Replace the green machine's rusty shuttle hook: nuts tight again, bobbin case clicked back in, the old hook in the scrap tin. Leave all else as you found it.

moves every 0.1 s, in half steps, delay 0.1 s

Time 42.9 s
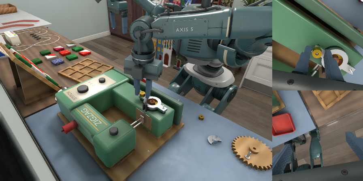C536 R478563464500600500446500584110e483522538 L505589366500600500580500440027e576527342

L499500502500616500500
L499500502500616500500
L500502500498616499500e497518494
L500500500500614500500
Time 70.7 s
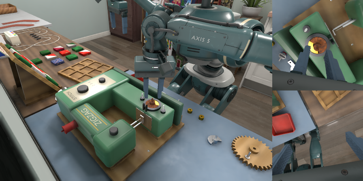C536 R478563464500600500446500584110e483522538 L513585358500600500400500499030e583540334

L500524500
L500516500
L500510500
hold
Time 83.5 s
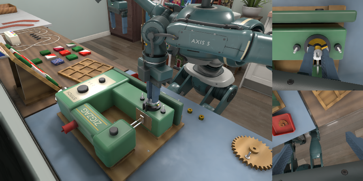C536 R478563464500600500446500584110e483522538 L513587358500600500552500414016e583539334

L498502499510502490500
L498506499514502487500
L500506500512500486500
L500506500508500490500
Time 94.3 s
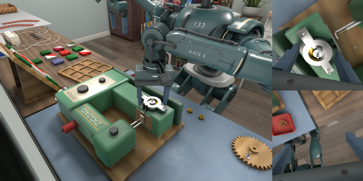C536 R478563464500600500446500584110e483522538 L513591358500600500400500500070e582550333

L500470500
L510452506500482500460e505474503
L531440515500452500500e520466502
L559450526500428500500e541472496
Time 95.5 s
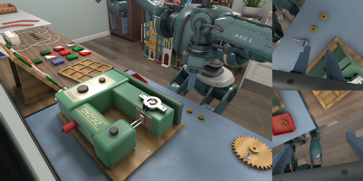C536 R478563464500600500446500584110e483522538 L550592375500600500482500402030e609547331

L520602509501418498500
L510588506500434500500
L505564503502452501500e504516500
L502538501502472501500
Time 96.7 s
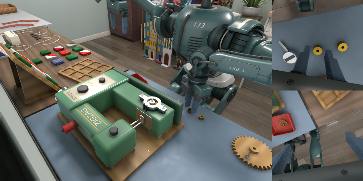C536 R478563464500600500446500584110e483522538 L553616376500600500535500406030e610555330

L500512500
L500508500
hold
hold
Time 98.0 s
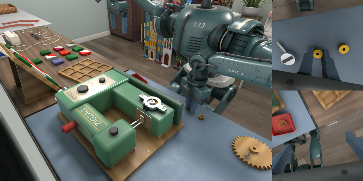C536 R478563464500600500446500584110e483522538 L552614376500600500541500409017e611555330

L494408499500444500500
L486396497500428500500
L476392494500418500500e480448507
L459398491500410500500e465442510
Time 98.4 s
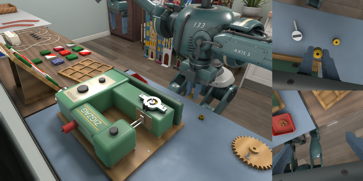C536 R478563464500600500446500584110e483522538 L550593376500600500579500438017e609547331

L441410488500406500500e452442512
L419440485500410500500
L402468480500416500500
L391490478500422500500
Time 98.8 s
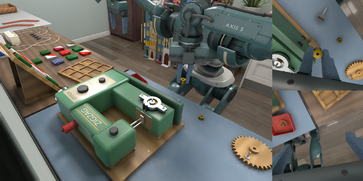C536 R478563464500600500446500584110e483522538 L534580372501600500600499498017e596537333

L387498476499428502500
L392502477499432502500
L402502480499438502500e431484526
L422504484499452502500e445486524
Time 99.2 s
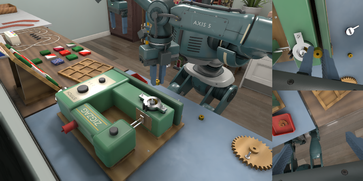C536 R478563464500600500446500584110e483522538 L512579367501600501589499546017e580533338

L445502488499466502500
L473502492499482502500
hold
L500502500
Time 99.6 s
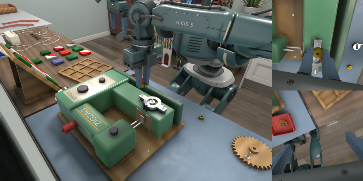C536 R478563464500600500446500584110e483522538 L505579366500600500580500560017e575532340

hold
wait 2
L500514500
L500528500
L500532500
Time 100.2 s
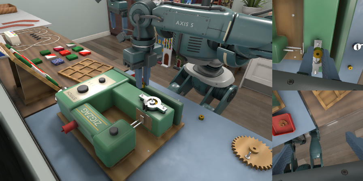C536 R478563464500600500446500584110e483522538 L505580366500600500581500559017e575532340

L500528500
L500522500
L500518500
L500516500
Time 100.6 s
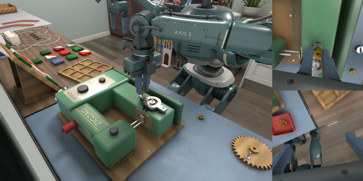C536 R478563464500600500446500584110e483522538 L505587366500600500581500559017e574535339

L500514500
L500510500
hold
hold
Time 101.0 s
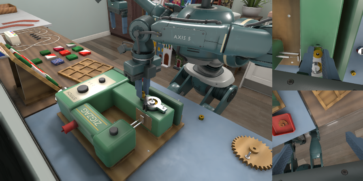C536 R478563464500600500446500584110e483522538 L505589366500600500581500559017e574536339

L500502500500546500500
L500502500500592500500e499508497
L500502500500614500500
L500502500500618500500
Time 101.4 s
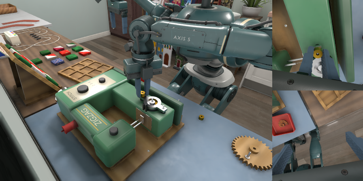C536 R478563464500600500446500584110e483522538 L505589366500600500599500512017e574538338

L500502500500616500500
L500502500500616500500e497510498
L500502500500616500500
L502502501500616500500
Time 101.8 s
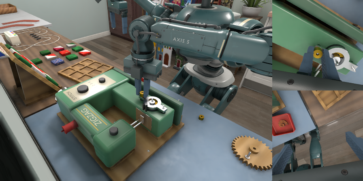C536 R478563464500600500446500584110e483522538 L505589366500600500582500442017e573540337

L502502501500616500500
L502502501500616500500e497512498
L502502501500616500500
L502502501500616500500e498508499
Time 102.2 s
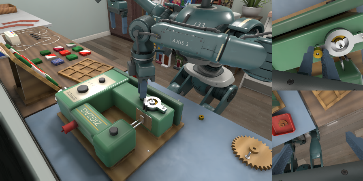C536 R478563464500600500446500584110e483522538 L505589366500600500512500401017e573543337

L501502498500616500500
L501502498500616500500
L501502498498616499500e498508499
L501502498498614499500
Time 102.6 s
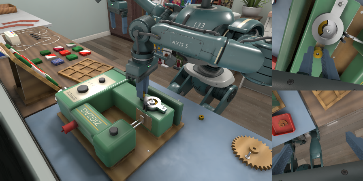C536 R478563464500600500446500584110e483522538 L505589366500600500427500432017e572546337

L501502498500616500500
L501502498500616500500e498506499
L501502498500616500500
L499502497499614502500
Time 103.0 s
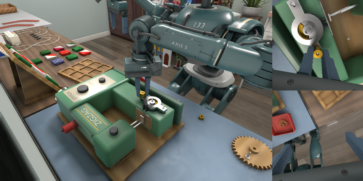C536 R478563464500600500446500584110e483522538 L505589366500600501400500508017e572547336

L499500497499616502500
L499500497499616502500e498508499
L499500497499616502500
L499500497499616502500
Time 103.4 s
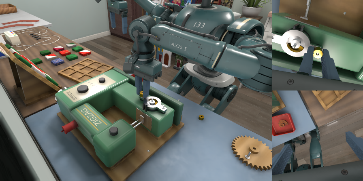C536 R478563464500600500446500584110e483522538 L505589366500600500439500579017e571549336

L498500499499616502500e501508498
L498500499500608500500
L498500499500570500500
hold
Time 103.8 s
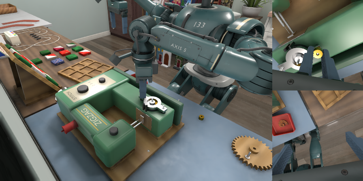C536 R478563464500600500446500584110e483522538 L505589366500600500502500600017e571551336

hold
hold
L498500499500454500510
L498500499500408500500e504490500
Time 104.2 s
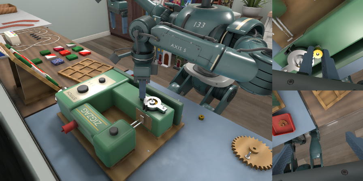C536 R478563464500600500446500584110e483522538 L505589366500600500504500600017e571551336

L498500499500384500500
L500500500499384502500
L499500502499384502500e502488501
L500500500500384500500
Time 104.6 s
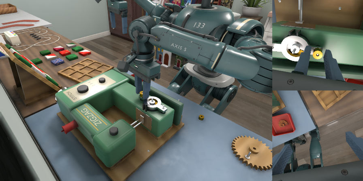C536 R478563464500600500446500584110e483522538 L505589366500600500424500564027e572549336

L502498501500384500500
L502500501500384500500
L500500500500384500500e504490500
L500500500502384501500
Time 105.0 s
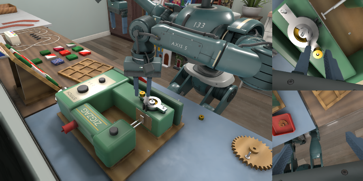C536 R478563464500600500446500584110e483522538 L505589366500600500400500497027e572548336

L500500500500384500500e503484502
L500500500500386500500
L500500500500384500500
L500500500500384500500
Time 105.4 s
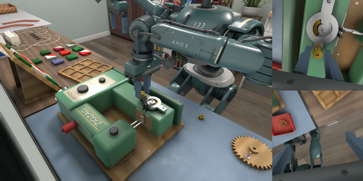C536 R478563464500600500446500584110e483522538 L505589366500600500443500418027e573545337

L500500500500384500500e503486502
L500500500500384500500
L500500500500384500500
L500500500502384501500e503488502
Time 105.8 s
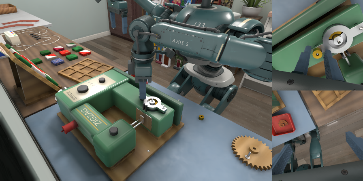C536 R478563464500600500446500584110e483522538 L505589366500600500523500403027e573543337

L500500500502384501500
L500500500500386500500
L500500500500386500500e503484504
L500500500500384500500
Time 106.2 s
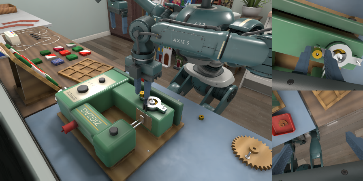C536 R478563464500600500446500584110e483522538 L505589366500600500587500451027e574540337

L500498500500384500500
L500500500500398500473
L500500500500476500500
L500500500500560500500e498504499
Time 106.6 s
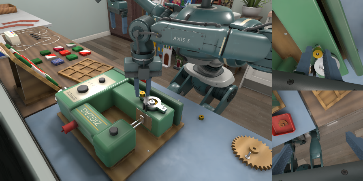C536 R478563464500600500446500584110e483522538 L505589366500600500599500511020e574538338

L500500500500606500500
L500500500500616500500
L500500500500616500500e499512497
L500500500500616500500
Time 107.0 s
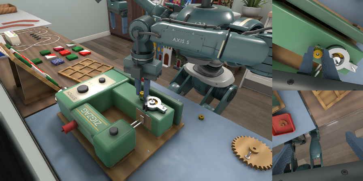C536 R478563464500600500446500584110e483522538 L505589366500600500575500434017e573541337

L500500500500616500500
L500500500500616500500e499510497
L500500500500616500500
L500500500500616500500
